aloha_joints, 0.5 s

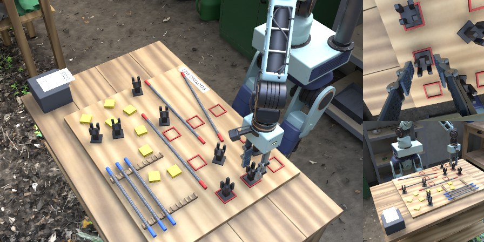R joints -26 39 14 100 -15 42 48, 450 304 930, 4 0 -100, -1 -100 0, 44. Torso joints 406. Base. Camera 1027 765 1893, -39 -55 -73, -82 57 0
[-0.452, 0.675, 0.245, 1.739, -0.259, 0.729, 0.844, 0.32, 0.406, 0.000, 0.000, 0.000]

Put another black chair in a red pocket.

[-0.330, 0.573, 0.321, 1.753, -0.245, 0.827, 0.582, 0.32, 0.406, 0.000, 0.000, 0.000]
